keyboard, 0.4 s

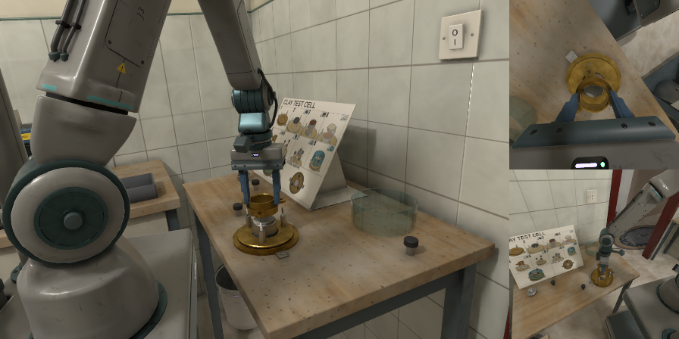R -9 274 666, 0 100 0, -97 0 23, 58. Base. Camera 372, -3 30 96, 100 9 0

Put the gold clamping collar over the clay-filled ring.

> d1 f5 s2 x10
